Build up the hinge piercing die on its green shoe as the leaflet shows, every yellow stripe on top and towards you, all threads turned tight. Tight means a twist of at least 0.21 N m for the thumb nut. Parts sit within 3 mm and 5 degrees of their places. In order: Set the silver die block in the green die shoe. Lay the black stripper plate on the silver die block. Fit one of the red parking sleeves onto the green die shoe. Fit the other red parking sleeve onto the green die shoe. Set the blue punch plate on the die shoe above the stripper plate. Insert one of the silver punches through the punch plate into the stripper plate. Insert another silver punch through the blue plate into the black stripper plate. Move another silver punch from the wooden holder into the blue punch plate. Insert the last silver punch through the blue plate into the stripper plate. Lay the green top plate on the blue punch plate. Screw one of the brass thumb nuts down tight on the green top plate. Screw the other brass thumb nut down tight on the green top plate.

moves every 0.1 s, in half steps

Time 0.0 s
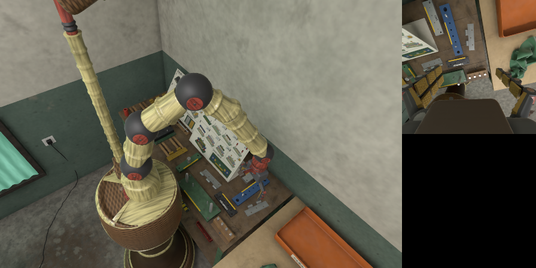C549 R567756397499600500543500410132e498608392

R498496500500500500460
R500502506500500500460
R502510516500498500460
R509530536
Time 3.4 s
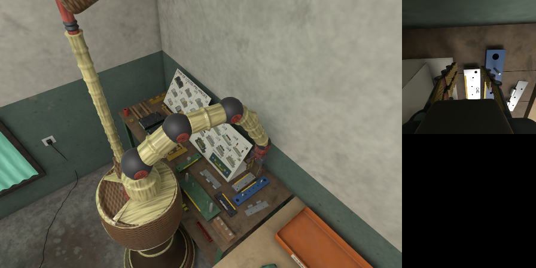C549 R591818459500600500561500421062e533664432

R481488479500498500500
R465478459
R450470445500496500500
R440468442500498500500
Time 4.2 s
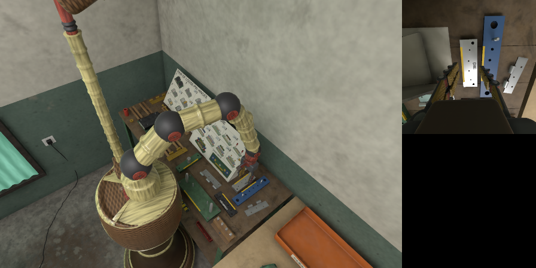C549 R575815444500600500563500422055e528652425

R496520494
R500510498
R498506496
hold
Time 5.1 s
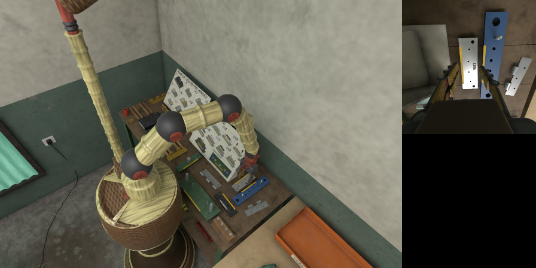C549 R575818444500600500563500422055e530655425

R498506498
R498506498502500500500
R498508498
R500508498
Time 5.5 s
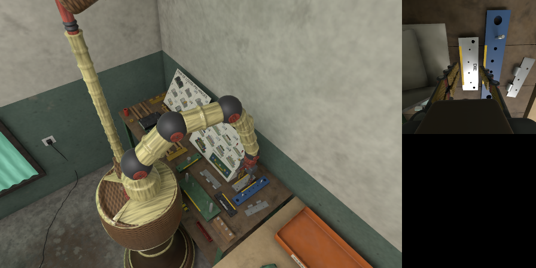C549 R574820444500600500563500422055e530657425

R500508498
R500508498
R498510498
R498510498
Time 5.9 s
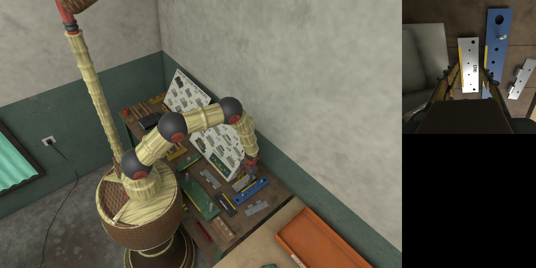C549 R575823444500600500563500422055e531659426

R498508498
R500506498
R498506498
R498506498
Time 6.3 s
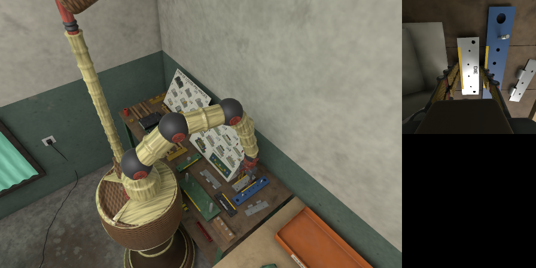C549 R575824444500600500563500422055e532661426

R498504498
hold
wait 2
R498498498500500500460
R498498498500500500460
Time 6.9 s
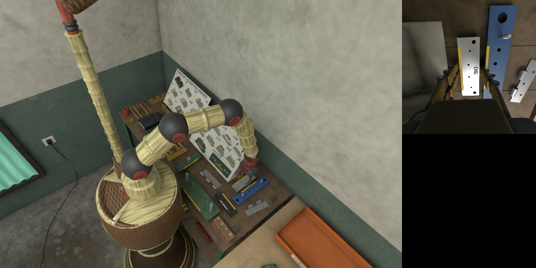C549 R575826444500600500563500422055e532661426

R498496498500502500460
R500496498
R500496498500500500500
R498498498500498500460
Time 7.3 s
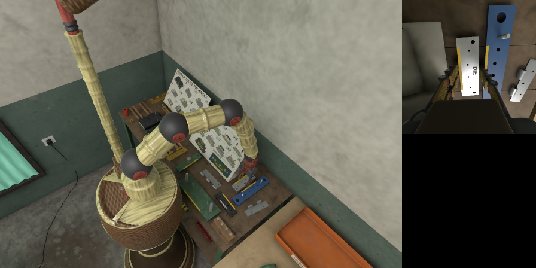C549 R575825444500600500563500422050e532661426

R498498500500500500490
R498498500500500500490
R498498500500500500490
hold
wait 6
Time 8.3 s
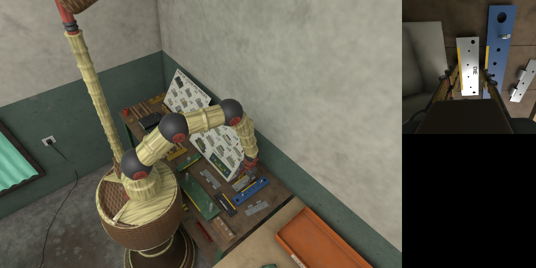C549 R575825444500600500563500422049e532661426

R498484498
R496468498
R490440490
R481416481502498500500
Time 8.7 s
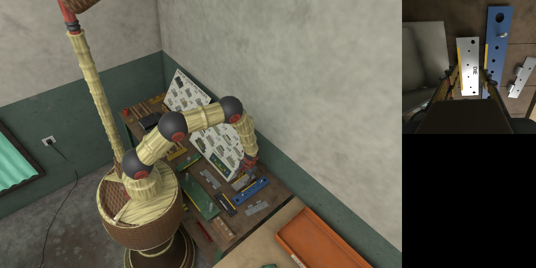C549 R573820443500600500563500422049e530657425

R453406455502494500500
R422418434500488500500
R398436423500474500500
R386452427498460502500
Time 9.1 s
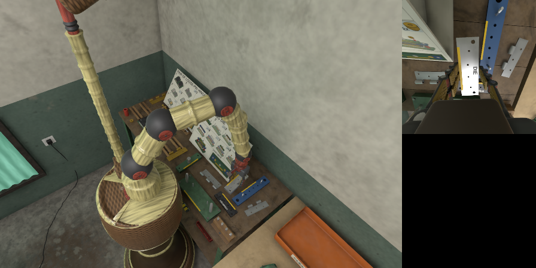C549 R557806431501600501572500431049e521640418

R382460441498444502500
R381468457498430502500
R385474471498420502500
R389480479498416502500
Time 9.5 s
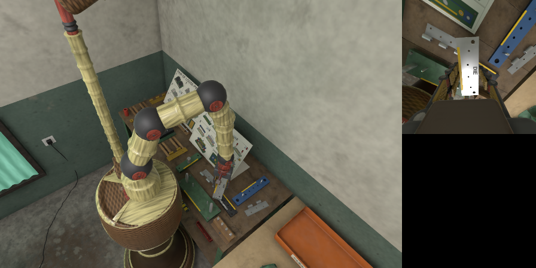C549 R534802423500600500597500474049e512631414

R400484485500416500500
R404488485500416500500
R408492485500416500500
R409496483500418502500
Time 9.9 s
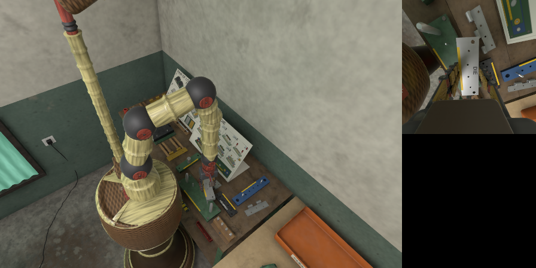C549 R515801421501600500595499532049e503628415

R425506482500432502500
R444516484502448502500
R470520489502470502500
R488518494
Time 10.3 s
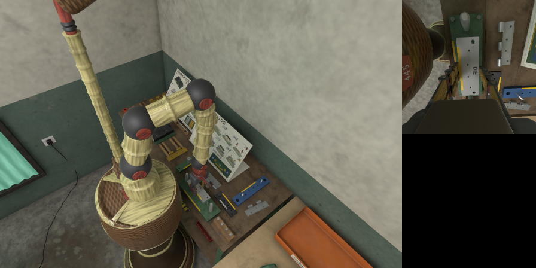C549 R505806418499600501580500561049e503632416

R500510498
R496502498
Re401516455
Re399514453
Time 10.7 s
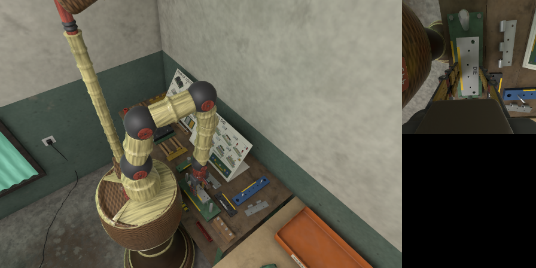C549 R505808419499600501580500560049e504634417

Re401512453
Re401512453
Re401514453
Re399512453
Re399514453
R500492498e399514453
Re401508457
Re401508457
Re401508457
Re401508457
Re401508457
hold
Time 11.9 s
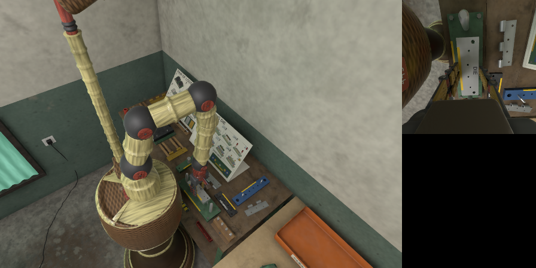C549 R505808419499600501580500560049e504634417

hold
R500492496
R498492494
R498494492500498500500
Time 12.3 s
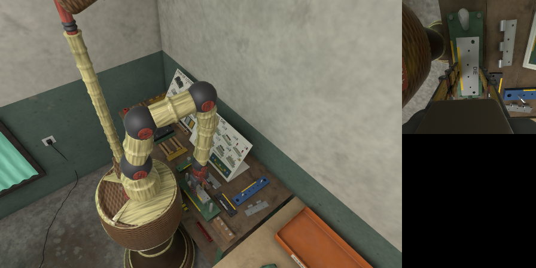C549 R505808418499600501580500560049e504635417

R500494492498498502500
R502494492
R502496496
R498500496
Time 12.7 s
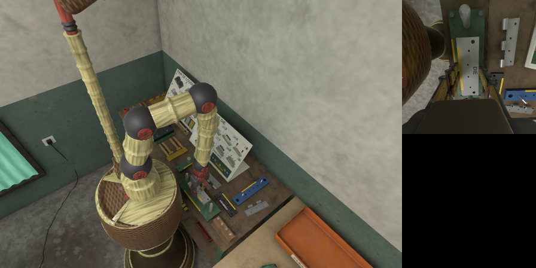C549 R505809417498600500579502561049e505636416

R498502498
R498502498
R500502498
R500502498
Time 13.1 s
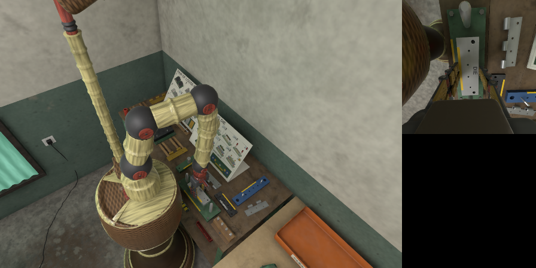C549 R505812417498600500579501561049e506638417

R500502498
R498502498
R500500498
R500500498
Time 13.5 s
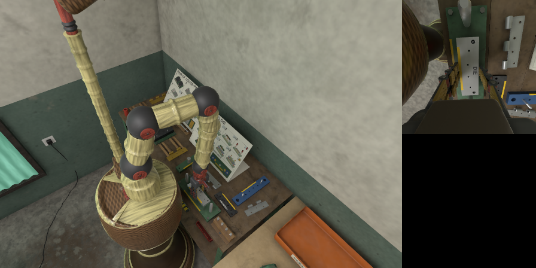C549 R505814417498600500579502561049e507640418

R500502498
R500502498
R500502498
R500502498
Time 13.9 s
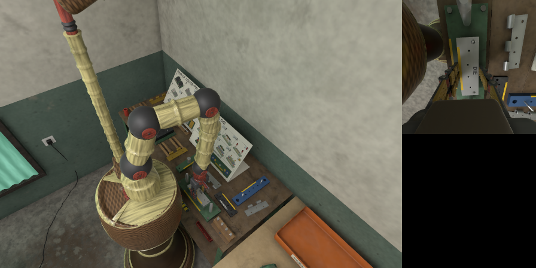C549 R505816417498600500579502561049e508643418

R500502498
R500502498
R500500498
R500500498
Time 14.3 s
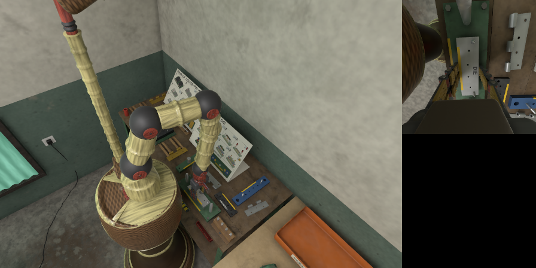C549 R505819417498600500579502561049e510645419

R500500498
R500502498
hold
R500490498500500500500
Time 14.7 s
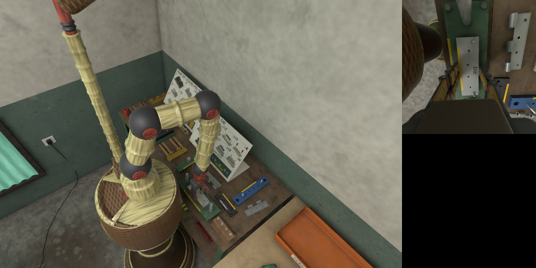C549 R505819417499600500579501561049e510645419

hold
hold
hold
hold
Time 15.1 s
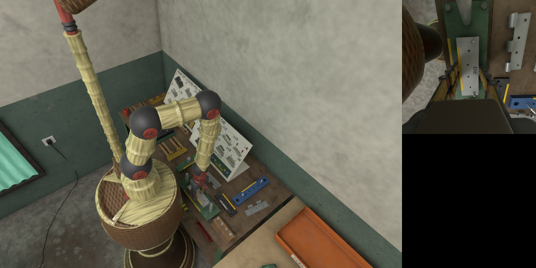C549 R505819417498600500579501561049e510645418

hold
hold
R498490498
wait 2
R498498498500500500510
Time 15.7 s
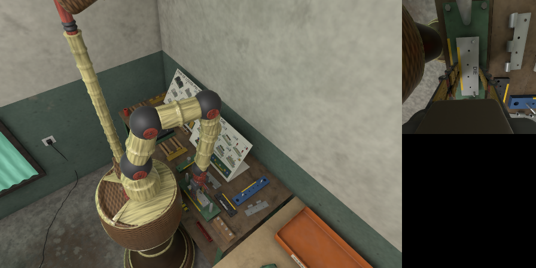C549 R505819417499600500579501561049e509645419

R500498498500500500508
hold
hold
hold
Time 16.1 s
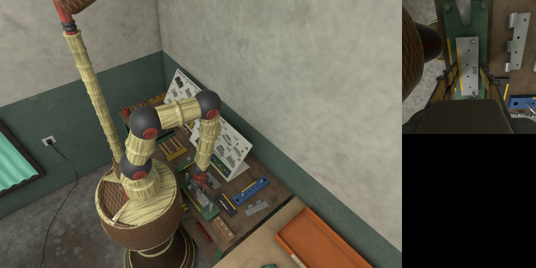C549 R506819417499600500579501561058e510645419

hold
R496496496
hold
hold
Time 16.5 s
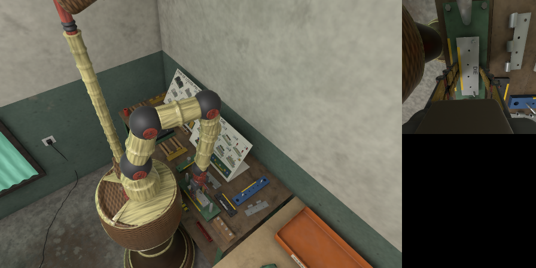C549 R505819417499600500579501561057e509645419

hold
R500486498
R502474498
R512456496
R528448491500502500500
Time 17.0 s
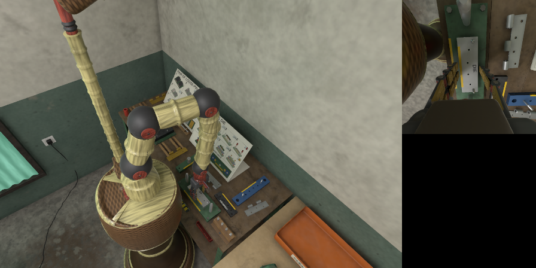C549 R506816417499600500579501561057e507641417

R562456484
R593474477500504500500
R619494473500504500500
R625506470500504500500
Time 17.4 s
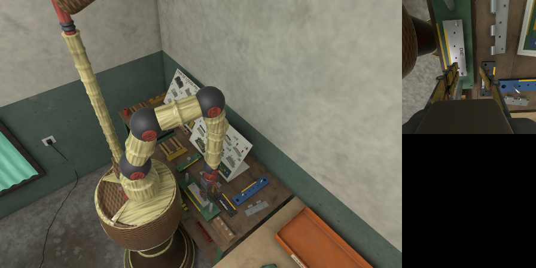C549 R519809414499600500580501560057e514636411

R615516473500504500500
R595522475
R566528482500502498500
R540534489500502498500
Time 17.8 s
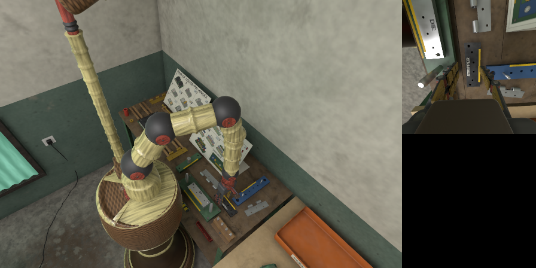C549 R542814408498600500582501558057e525641405

R520532495
R508524500
R500514500
R498508500
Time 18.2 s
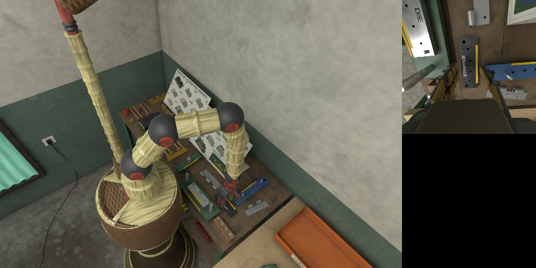C549 R545819408499600500582501557057e528647405

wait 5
R498496500
Re448514495
Re448514495
hold
R498498500
hold
R498500500
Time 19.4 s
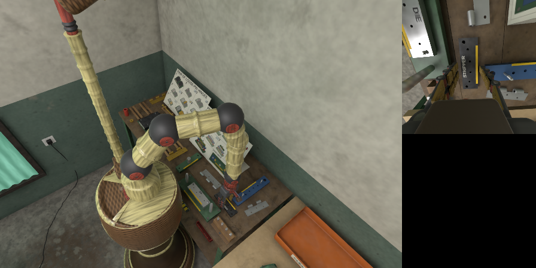C549 R545820408499600500582501557057e528647405

R498506500
R496514500500500498500
R496522500
R498522500
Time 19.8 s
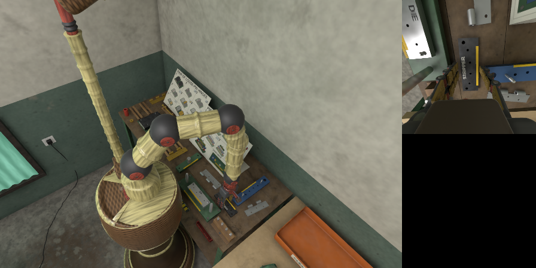C549 R545823408500600500582500557057e530650405

R498516500
R498508500
hold
hold
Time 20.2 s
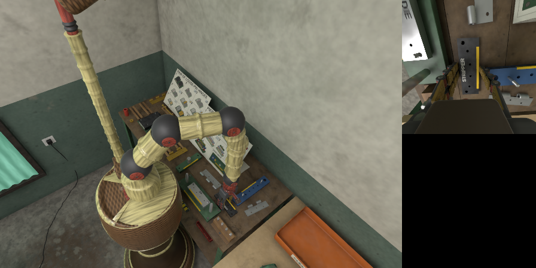C549 R545826408500600500582500557057e530653406

hold
R498496500500500500460
R498498500500500500460
R500498500500500500460
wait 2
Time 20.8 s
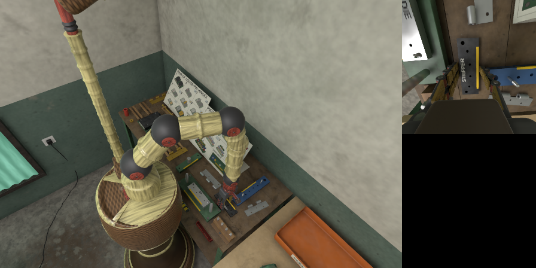C549 R545826408500600500582501557057e530653406

R498496498
R498496498500500500460
R496496498500500500490
R496496498500500500490
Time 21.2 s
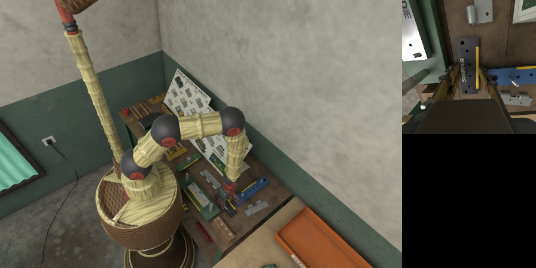C549 R545826408500600500582500557049e530653406

R498496498500500500490
hold
R498496500
hold
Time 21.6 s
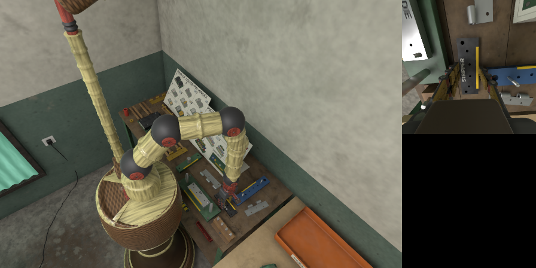C549 R545826408500600500582500557049e530653406

hold
hold
hold
R498484500
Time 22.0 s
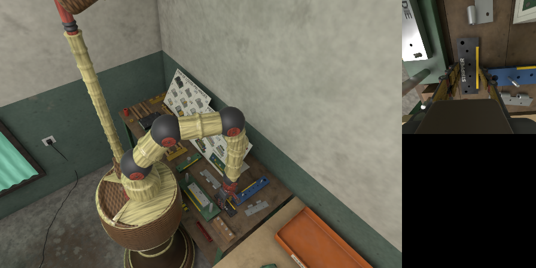C549 R545826408500600500582500558049e530653406

R496468500500504500500
R492444508500524498500
R482432517500546500500
R475432527500566500500
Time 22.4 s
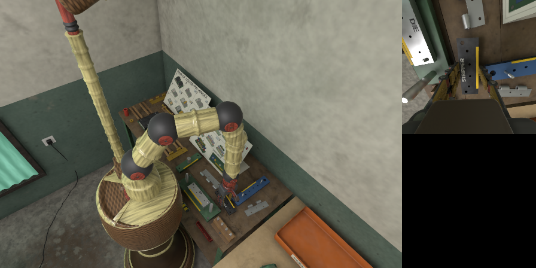C549 R543818410500600500590500544049e525645406

R467446529500578500500
R467460529500584500500
R469468525502584500500
R467472521502584502500
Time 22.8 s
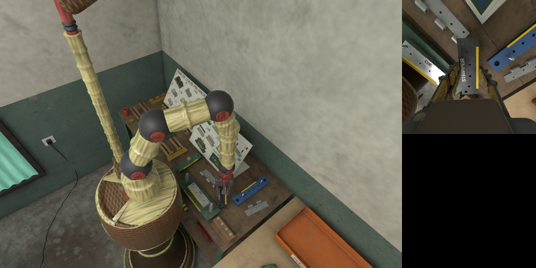C549 R537810416500600499599500489049e518638410

R464476517502584502500
R464476515500584500500
R462478511500584500500
R460478509502582500500
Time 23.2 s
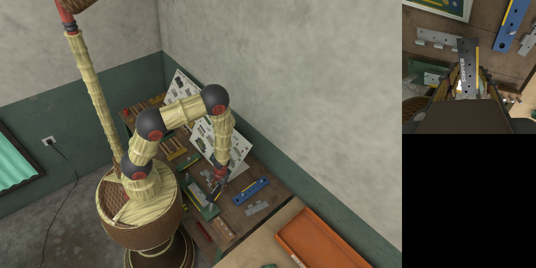C549 R530806419500600499577500436049e514634414

R460480505502584502500
R458482501502584502500
R460484499500584502500
R458486497500582500500
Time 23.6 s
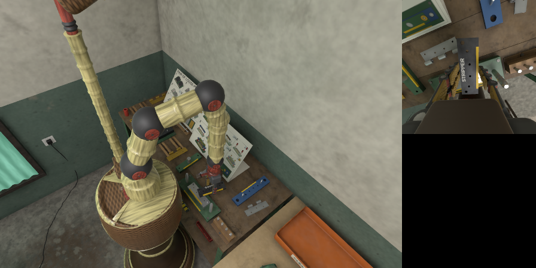C549 R522804420499600500528500404049e510631415

R456486495500582500500
R454486493502582500500
R452488489502582502500
R454490487502582500500
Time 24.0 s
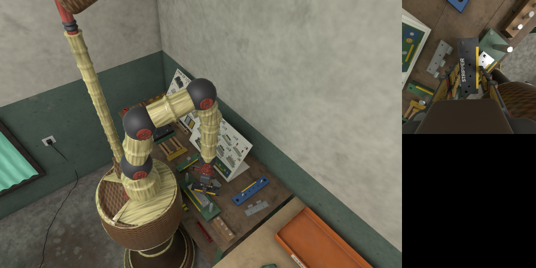C549 R514803420500600500471500404049e502629414

R456494487502582500500
R460504489502576500500
R464516489500566502500
R476520493500542502500
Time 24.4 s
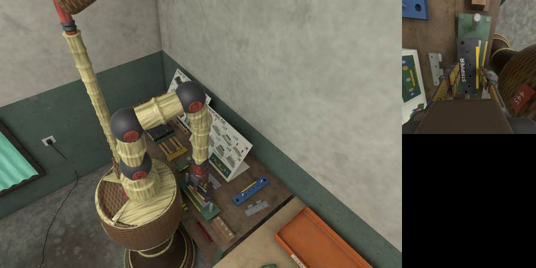C549 R506804418500600501430501429049e494632412

R490516496
R498510498
R498504496
R500498496500500498500
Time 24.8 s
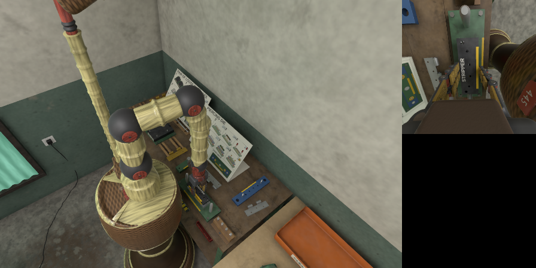C549 R505809418499600501421500439049e494635412

hold
R498494498
hold
hold
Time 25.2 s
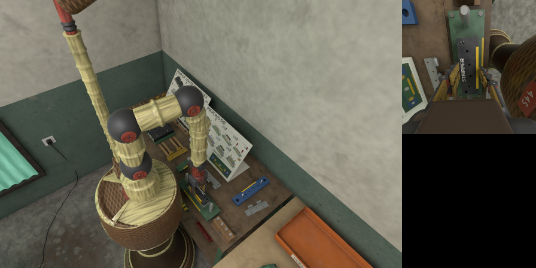C549 R504809417500600500421500439049e493636412

hold
hold
R498494494
hold
hold
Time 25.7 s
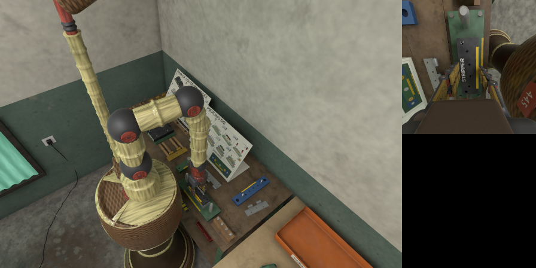C549 R504809417500600500421500439049e493636412

hold
hold
R500496500
R502498500
R502502500
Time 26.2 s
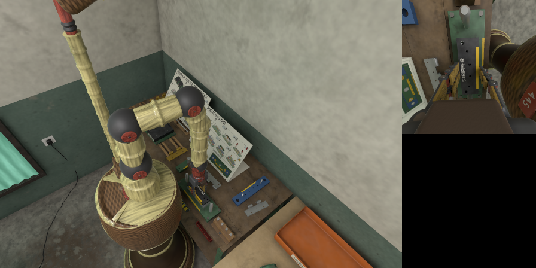C549 R505809417500600500421500439049e494636412

R500504498
R498506498
R498504498
R500504498
